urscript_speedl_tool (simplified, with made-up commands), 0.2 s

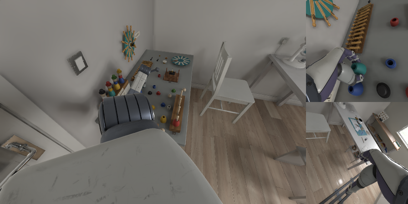R 517 195 174, 0 100 0, 94 0 33, 96, tips 15 -12 123, 21 106 124, 4 106 125, -13 107 122, -28 104 102. L -82 609 735, 0 100 0, 39 0 -92, 34, tips 15 -22 124, 24 -71 126, 6 -71 125, -10 -40 60, -21 -40 54. Base. Head 71 48. Camera 1435, 0 75 67, 100 0 0

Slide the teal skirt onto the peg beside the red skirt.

right: speedl(in_tool([0.000, 0.000, 0.000, 0.00, 0.00, 0.00]), a=5)
right: rq_move(0)
right: set_thumb([0.000, 0.000, 0.000])
right: set_index([0.000, 0.000, 0.000])
right: set_middle([0.000, 0.000, 0.000])
right: set_ring([0.000, 0.000, 0.000])
right: set_little([0.000, 0.000, 0.000])
left: speedl(in_tool([0.071, 0.199, -0.072, 0.01, 0.00, 0.64]), a=5)
left: rq_move(203)
left: set_thumb([0.000, 0.000, 0.000])
left: set_index([0.000, 0.000, 0.000])
left: set_middle([0.000, 0.000, 0.000])
left: set_ring([0.000, 0.000, 0.000])
left: set_little([-0.002, -0.005, -0.007])
set_base([0.000, 0.000, 0.00])
set_head([0.00, 0.00])
